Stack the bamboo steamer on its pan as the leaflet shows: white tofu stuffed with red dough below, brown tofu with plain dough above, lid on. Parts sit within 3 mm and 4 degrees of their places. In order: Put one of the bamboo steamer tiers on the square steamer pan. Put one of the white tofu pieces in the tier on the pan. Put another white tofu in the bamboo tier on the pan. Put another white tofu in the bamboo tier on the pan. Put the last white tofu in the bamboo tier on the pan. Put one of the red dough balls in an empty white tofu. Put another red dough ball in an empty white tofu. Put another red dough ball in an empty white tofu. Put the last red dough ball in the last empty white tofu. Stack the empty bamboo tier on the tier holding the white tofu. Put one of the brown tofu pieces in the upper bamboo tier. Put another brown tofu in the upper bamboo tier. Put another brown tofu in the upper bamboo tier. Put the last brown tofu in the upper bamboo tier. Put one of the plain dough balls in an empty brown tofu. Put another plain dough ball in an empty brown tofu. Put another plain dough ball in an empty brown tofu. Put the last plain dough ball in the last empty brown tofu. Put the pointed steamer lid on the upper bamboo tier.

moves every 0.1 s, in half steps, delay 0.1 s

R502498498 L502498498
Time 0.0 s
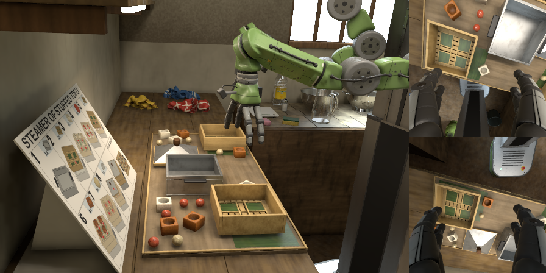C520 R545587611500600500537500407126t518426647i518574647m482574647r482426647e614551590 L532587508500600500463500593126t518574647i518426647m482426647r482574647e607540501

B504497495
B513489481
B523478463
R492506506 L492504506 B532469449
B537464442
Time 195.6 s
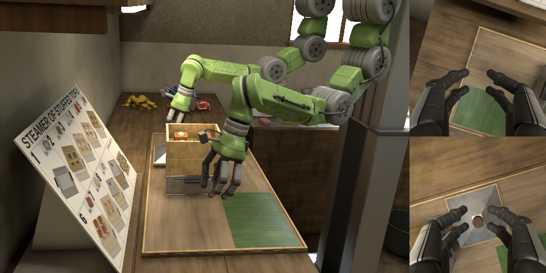C520 R474618586471596505515500599036t519474647i518526647m482526647r482474647e567556603 L510605453473596488461500592031t518523646i518476647m482476647r482524647e591562500

R502538499
R502520501
hold
hold
hold
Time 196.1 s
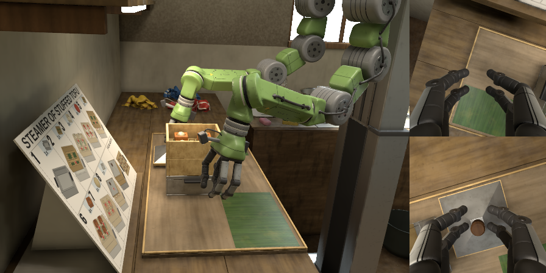C520 R474623586471595504515500599036t519474647i518526647m482526647r482474647e567557603 L510605452473596488461500592031t518523646i518476647m482476647r482524647e591562500

Rm500491500r500509500
Rm500484497r500516497
Rm500484496r500516496
Rm500483494r500518493
Rm500482493r500518493
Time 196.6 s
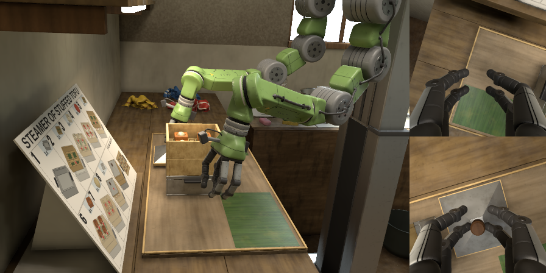C520 R474623586471595504515500599036t519474647i518526647m482519646r482481647e567557603 L510605452473596488461500592031t518523646i518476647m482476647r482524647e591562500

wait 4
R502486501
R502470499
R500446500
R502426501
R502406501
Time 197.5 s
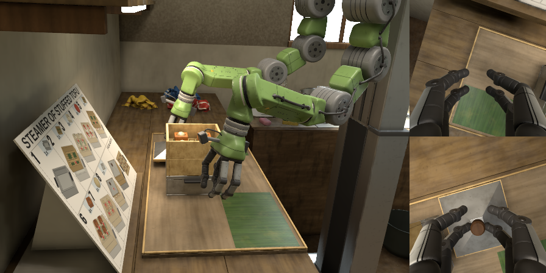C520 R474615586470595504515500599036t519474647i518526647m482519646r482481647e568555603 L510605453473596488461500592031t518523646i518476647m482476647r482524647e591562500

R502392499
R502388499
R501388498
R506390484
R514398465
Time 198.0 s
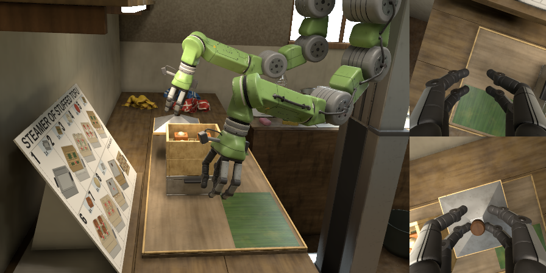C520 R475584584470595504515501599036t519474647i518526647m482519646r482481647e565545601 L510605453473596488461500592031t518523646i518476647m482476647r482524647e591562500

R522412443
R527428423
R532454407
R534480400
R535498398
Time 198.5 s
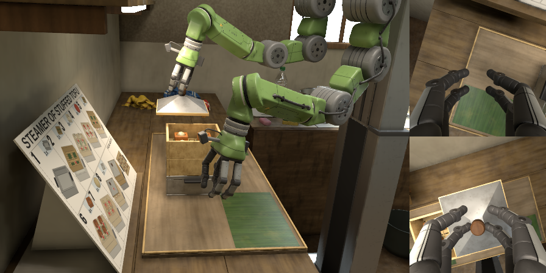C520 R482568562470595505515500599036t519474647i518526647m482519646r482481647e564538592 L510605452473596488461500592031t518523646i518476647m482476647r482524647e591562500

R536508400
R536514402
R534516408
R528514426
R520510449
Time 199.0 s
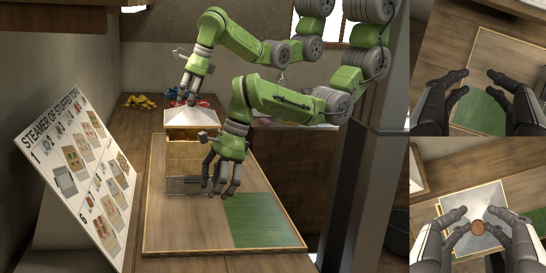C520 R490572538470595505516499599036t519474647i518526647m482519646r482481647e565537580 L510606452473596488461500592031t518523646i518476647m482476647r482524647e591562500

R510504477
hold
hold
hold
hold
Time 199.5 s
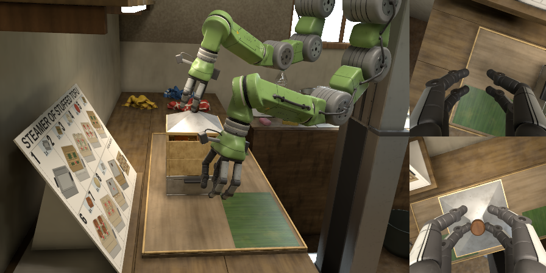C520 R491573533470595504516500599036t519474647i518526647m482519646r482481647e565537579 L510605453473596488461500592031t518523646i518476647m482476647r482524647e591562500

hold
R503506503499498498500
R502514506
R502516508
R503514505
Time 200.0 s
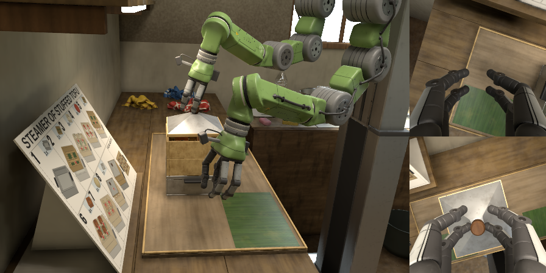C520 R491576534471596504515500599036t519474647i518526647m482519646r482481647e565539579 L510606452473596488461500592031t518523646i518476647m482476647r482524647e591562500

R503510503
R502506501
R502502501
hold
hold
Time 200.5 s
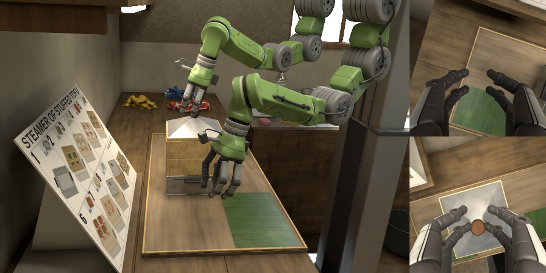C520 R491578534471596504515500599036t519474647i518526647m482519646r482481647e566540580 L510606452473596488461500592031t518523646i518476647m482476647r482524647e591562500

Rm500512500r500488500
Rm500511499r500489499
Rm500511499r500489499
R503500503m500511500r500489500
Rm500505501r500496501
Rm500501501r500499501
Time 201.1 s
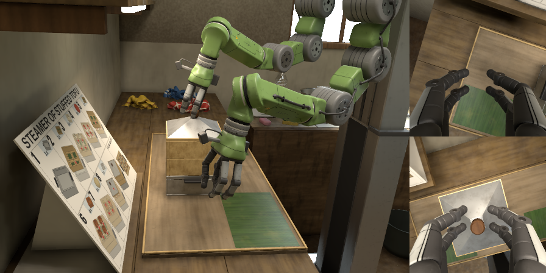C520 R492578534471596504515500599036t519474647i518526647m482533646r482467646e566540580 L510605452473596488461500592031t518523646i518476647m482476647r482524647e591562500

R501498502r500502500
Rr500502500
hold
hold
R502482506t500493499i500507500m500502500r500499500
R501464512t500488499i500513500m500507500r500493500
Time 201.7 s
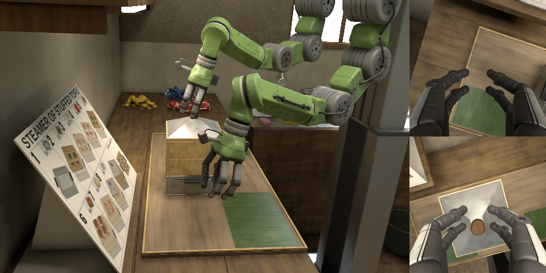C520 R491578534471596504515500599036t519474647i518526647m482531646r482469647e565539580 L510606452473596488461500592031t518523646i518476647m482476647r482524647e591562500

R500456533t500483500i500517500m500513500r500487500
R499458558t500484500i500517500m500515500r500485500
R497468583
R495478600
R493486609
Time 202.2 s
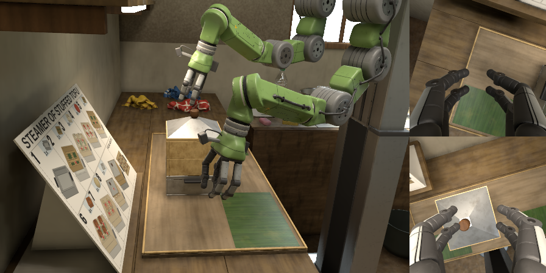C520 R490568551471596503514501599078t519453647i518547647m482547646r482453647e568538588 L510606452473596488461500592031t518523646i518476647m482476647r482524647e591562500

R493490609
R493496607r500499500
R493498601
R496500582
R498502556
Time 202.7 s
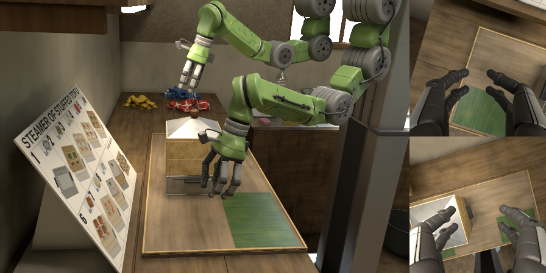C520 R488566577471596503514501599079t519452647i518548647m482548646r482452647e572539600 L510605453473596488461500592031t518523646i518476647m482476647r482524647e591561500

R499502529
hold
hold
hold
hold
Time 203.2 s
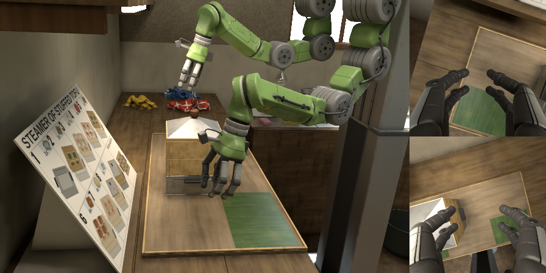C520 R488567581471596504515500599079t519452647i518548647m482548646r482452647e572540601 L510605452473596488461500592031t518523646i518476647m482476647r482524647e591561500

hold
hold
hold
hold
hold
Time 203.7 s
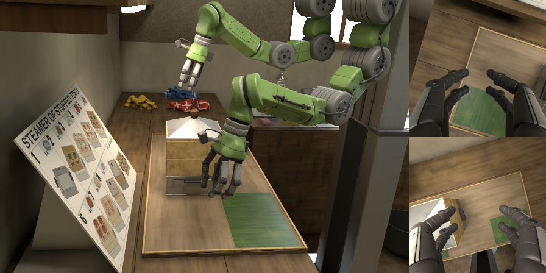C520 R488567581471596504515500599079t519452647i518548647m482548646r482452647e572540601 L510605453473596488461500592031t518523646i518476647m482476647r482524647e591562500

hold
hold
hold
hold
hold
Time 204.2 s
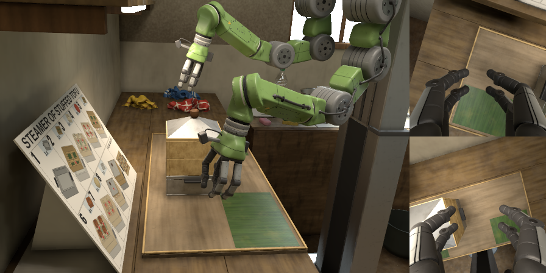C520 R488567581471596504515500599079t519452647i518548647m482548646r482452647e572540601 L510605452473596488461500592031t518523646i518476647m482476647r482524647e591562500

done
